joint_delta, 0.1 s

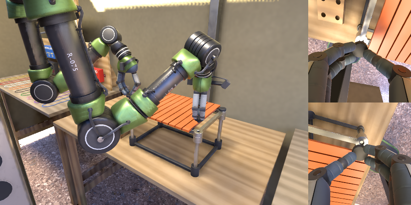R joints 16 2 126 31 -100 141, 467 -273 256, 0 0 -100, -80 -59 0, 12, tips 0 -14 144, 12 15 146, -12 15 146. L joints -24 -5 136 25 -98 150, 374 46 268, 1 0 -100, 44 -90 0, 12, tips 0 14 144, 12 -15 146, -12 -14 146. Torso joints 686. Base. Camera -19 -693 557, 53 75 -38, 81 -58 -1

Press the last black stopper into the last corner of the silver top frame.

R501502495501500499488t500511495i500490496m500490496 L500503496500500500488t500488495i500510496m500510496 B492503500
